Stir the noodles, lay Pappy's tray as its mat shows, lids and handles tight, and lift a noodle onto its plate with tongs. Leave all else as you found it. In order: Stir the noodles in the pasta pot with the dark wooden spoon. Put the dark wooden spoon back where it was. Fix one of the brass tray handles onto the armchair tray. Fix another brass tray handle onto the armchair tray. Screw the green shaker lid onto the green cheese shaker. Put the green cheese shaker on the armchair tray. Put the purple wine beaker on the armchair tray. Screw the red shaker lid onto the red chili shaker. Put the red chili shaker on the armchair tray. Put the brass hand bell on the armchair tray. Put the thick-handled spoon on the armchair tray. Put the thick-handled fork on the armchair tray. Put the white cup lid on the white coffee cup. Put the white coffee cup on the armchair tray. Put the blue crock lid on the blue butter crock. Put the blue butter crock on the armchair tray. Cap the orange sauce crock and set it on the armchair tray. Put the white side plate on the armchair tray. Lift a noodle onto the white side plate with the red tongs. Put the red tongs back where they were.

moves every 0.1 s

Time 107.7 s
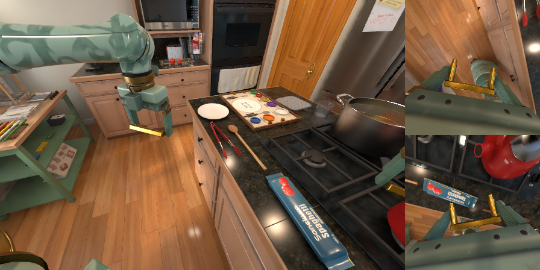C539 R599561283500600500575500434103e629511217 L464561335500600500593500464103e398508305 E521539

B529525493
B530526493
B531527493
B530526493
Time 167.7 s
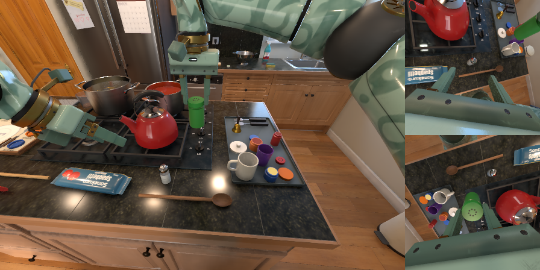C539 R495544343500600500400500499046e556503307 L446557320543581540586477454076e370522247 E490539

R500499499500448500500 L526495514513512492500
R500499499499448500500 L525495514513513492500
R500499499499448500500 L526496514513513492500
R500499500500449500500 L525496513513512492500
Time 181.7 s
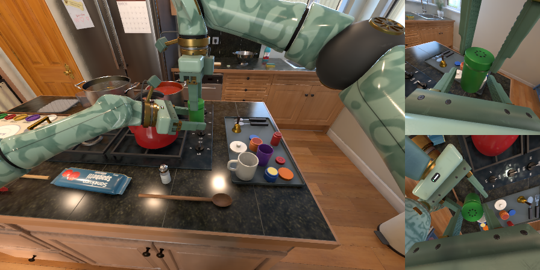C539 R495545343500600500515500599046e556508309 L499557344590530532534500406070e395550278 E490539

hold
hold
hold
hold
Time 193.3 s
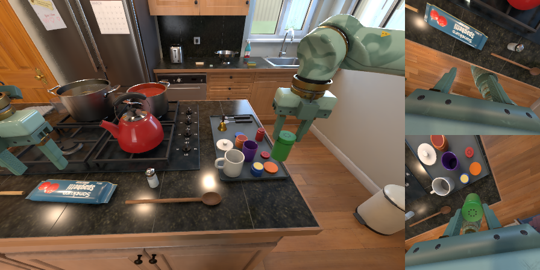C539 R556561325500600500598500482046e615511285 L413561300500600500599500517071e371511240 E490539

B500501485
B500501487
B500501489
B500501491
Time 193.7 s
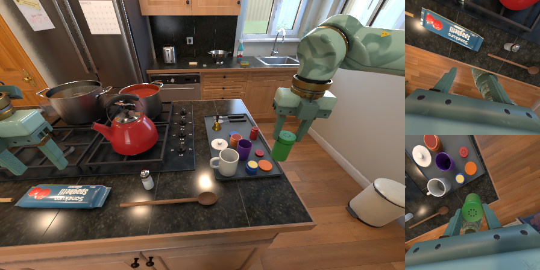C539 R556561325500600500598500482046e615511285 L413561300500600500599500517071e371511240 E490539

B500501494
B500500497
B500500498
B500500497
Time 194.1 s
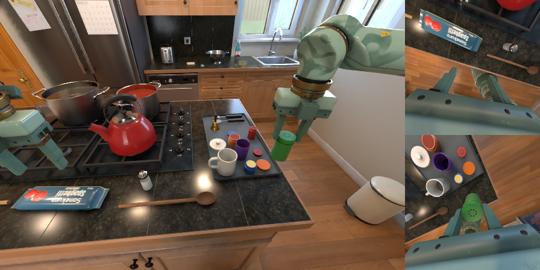C539 R556561325500600500598500482046e615511285 L413561300500600500599500517071e371511240 E490539

B500500495
B500501492
B500501490
B500501488
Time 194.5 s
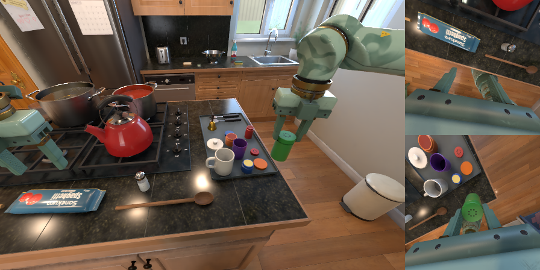C539 R556561325500600500598500482046e615511285 L413561300500600500599500517071e371511240 E490539

B500501486
B500501484
B500501483
B500501483
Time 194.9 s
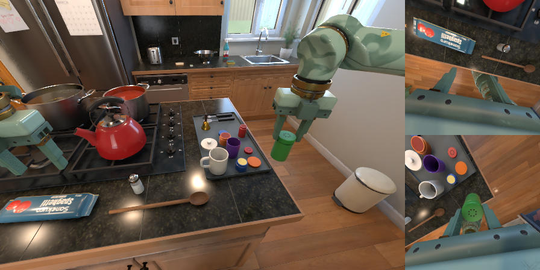C539 R556561325500600500598500482046e615511285 L413561300500600500599500517071e371511240 E490539

B500502483
B501502483
B501501484
B500501485
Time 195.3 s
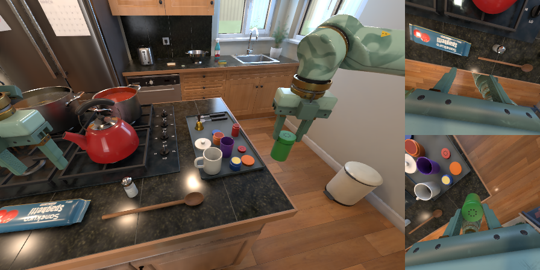C539 R556561325500600500598500482046e615511285 L413561300500600500599500517071e371511240 E490539

B500501487
B500501489
R499499499 B500500492
B500500495
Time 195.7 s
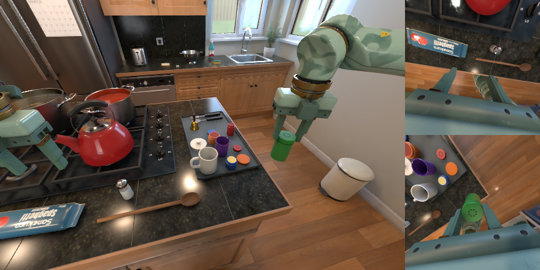C539 R556561325500600500598500482046e615511285 L413561300500600500599500517071e371511240 E490539

hold
B500501498
B500501497
B500500494
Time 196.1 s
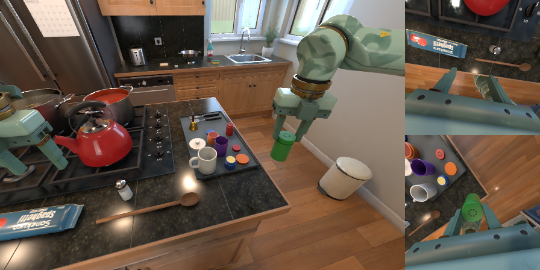C539 R556561325500600500598500482046e615511285 L413561300500600500599500517071e371511240 E490539

B500500492
B500501489
B500501487
B500501485
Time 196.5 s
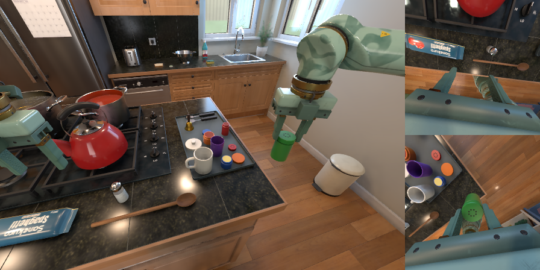C539 R556561325500600500598500482046e615511285 L413561300500600500599500517071e371511240 E490539

B500501484
B500502483
B500502483
B500501483
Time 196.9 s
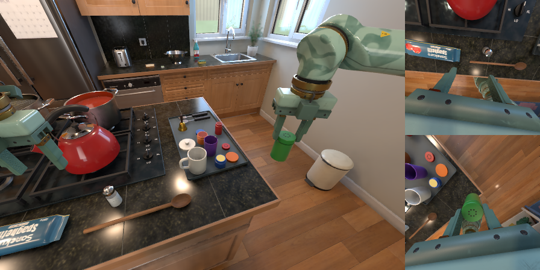C539 R556561325500600500598500482046e615511285 L413561300500600500599500517071e371511240 E490539

B500501483
B500501484
B500501486
B500501488
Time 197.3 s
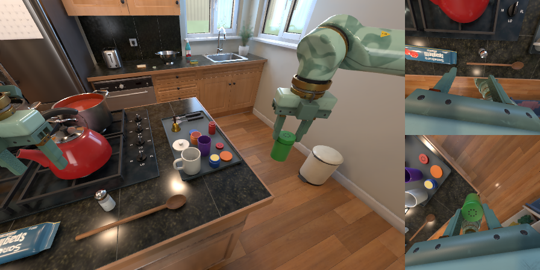C539 R556561325500600500598500482046e615511285 L413561300500600500599500517071e371511240 E490539

B500501490
B500501493
B500500495
hold
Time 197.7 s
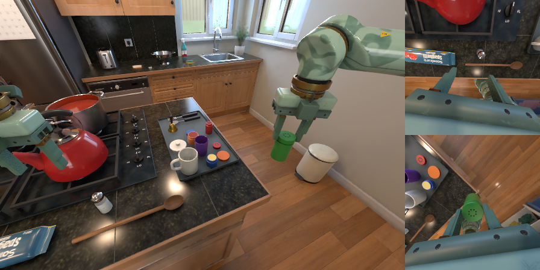C539 R556561325500600500598500482046e615511285 L413561300500600500599500517071e371511240 E490539

B500500498
B500501497
B500501493
B500501490
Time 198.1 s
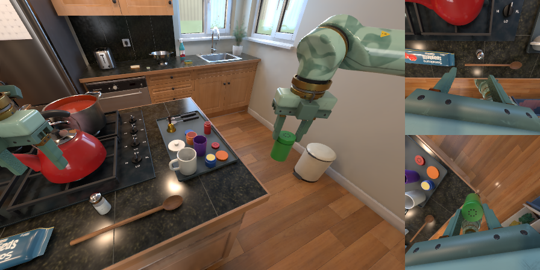C539 R556561325500600500598500482046e615511285 L413561300500600500599500517071e371511240 E490539

B500501488
B500501486
B500501484
B500501483
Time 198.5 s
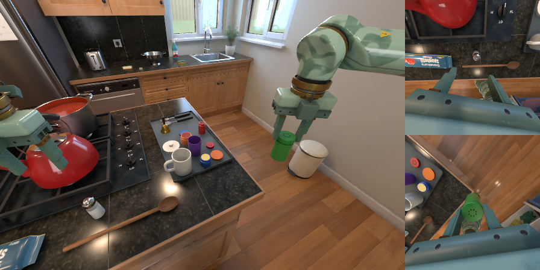C539 R556561325500600500598500482046e615511285 L413561300500600500599500517071e371511240 E490539

B500501483
B500501483
B500501483
B500501485
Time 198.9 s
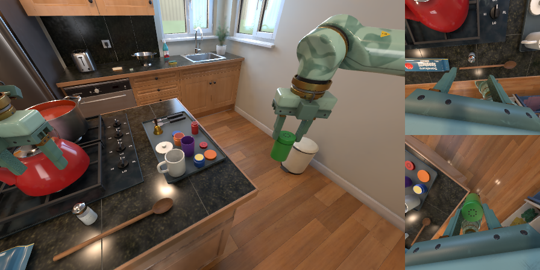C539 R556561325500600500598500482046e615511285 L413561300500600500599500517071e371511240 E490539

B500502486
B500501488
B500501490
B500500493
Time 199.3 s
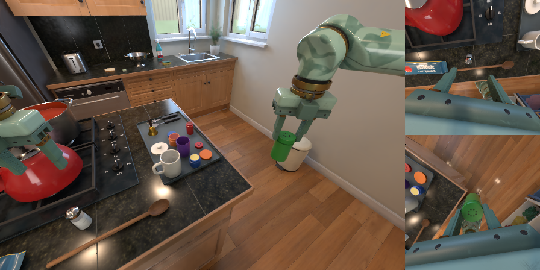C539 R556561325500600500598500482046e615511285 L413561300500600500599500517071e371511240 E490539

hold
B500500498
B500501498
B500501495
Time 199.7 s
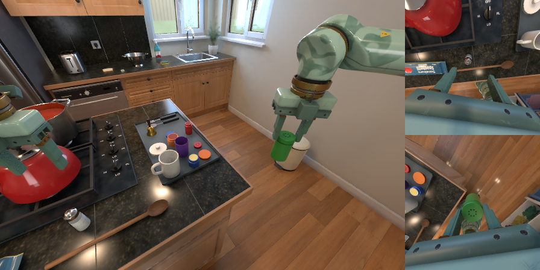C539 R556561325500600500598500482046e615511284 L413561300500600500599500517071e371511241 E490539

B500500493
B500500490
B499501488
B499501486
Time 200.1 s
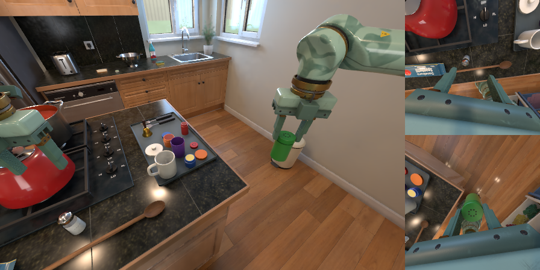C539 R556561325500600500598500482046e615511285 L413561300500600500599500517071e371511240 E490539

B499501484
B500501483
B500501483
B499501483
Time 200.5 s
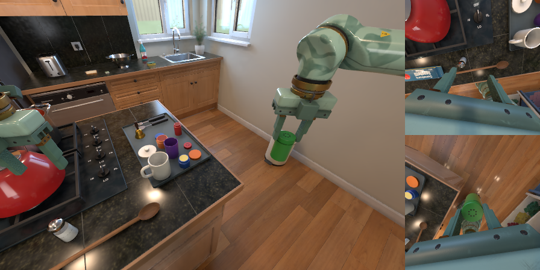C539 R556561325500600500598500482046e615511285 L413561300500600500599500517071e371511240 E490539

B499501483
B499501484
B500501485
B500501487
